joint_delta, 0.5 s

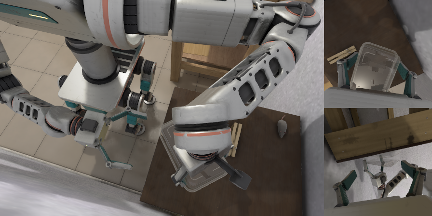R joints 55 -7 -73 92 -118 25 -45, 388 368 530, -5 100 0, -100 -5 0, 144. L joints -49 79 82 132 126 -126 -58, 412 558 543, 5 20 -98, 74 -66 -10, 126. Torso joints 125. Camera 507 482 1064, -41 -14 -90, -28 96 -2

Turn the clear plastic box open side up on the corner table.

R500499500500497501502500 L501486484527481540710493
